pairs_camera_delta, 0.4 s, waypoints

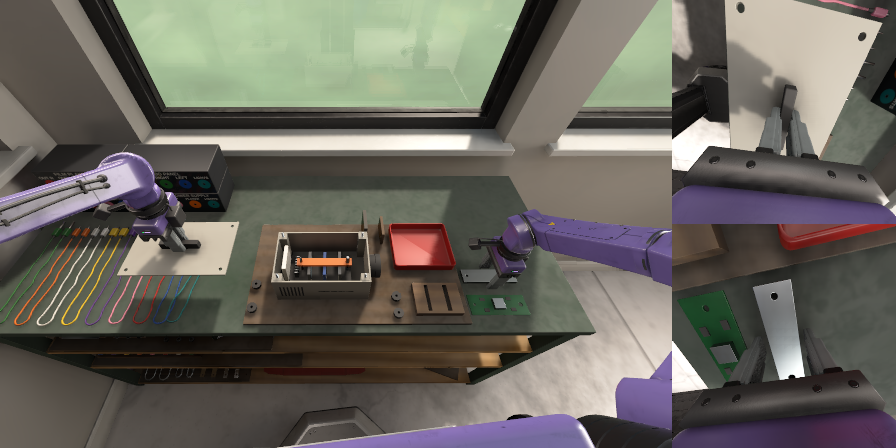R 430 143 797, 0 63 78, 0 -78 63, 54. L -366 45 662, 0 62 78, -1 -78 62, 13. Base. Head -6 52. Camera 726, 0 -62 -78

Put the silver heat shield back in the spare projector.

R: position x=+0 y=+1 z=+1 rotation rx=+0.2 ry=+0.0 rz=+0.0 | L: position x=+0 y=+0 z=-1 grip=-6
